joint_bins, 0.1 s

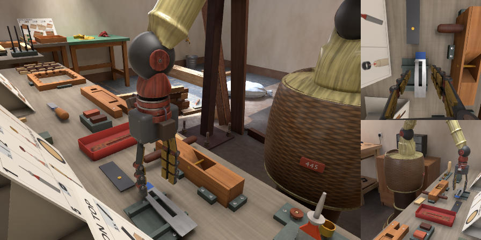R joints 26 26 38 83 0 33 -108, 553 -255 854, 0 0 -100, -99 13 0, 62. Torso joints 267. Camera 852 52 1209, -70 -57 -43, -63 78 2

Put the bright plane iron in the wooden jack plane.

128 128 128 128 128 127 128 119 128
